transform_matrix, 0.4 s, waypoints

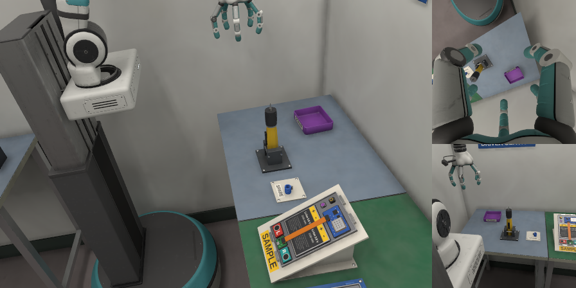R 523 82 398, 0 -1 -100, 99 15 0, 120, tips 0 -71 147, 63 -20 147, 39 54 147, -39 54 147, -63 -20 147. Camera 382 -1022 776, 1 80 -60, 98 -11 -14
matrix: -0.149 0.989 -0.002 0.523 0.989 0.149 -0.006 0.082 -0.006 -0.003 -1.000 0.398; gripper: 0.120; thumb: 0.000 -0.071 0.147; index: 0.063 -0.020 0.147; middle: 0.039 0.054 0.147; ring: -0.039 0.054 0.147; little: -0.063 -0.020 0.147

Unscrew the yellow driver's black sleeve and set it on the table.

matrix: 0.630 0.776 -0.003 0.524 0.776 -0.630 -0.002 0.082 -0.004 -0.001 -1.000 0.398; gripper: 0.090; thumb: 0.000 -0.058 0.147; index: 0.046 -0.015 0.147; middle: 0.028 0.039 0.147; ring: -0.028 0.039 0.147; little: -0.046 -0.015 0.147
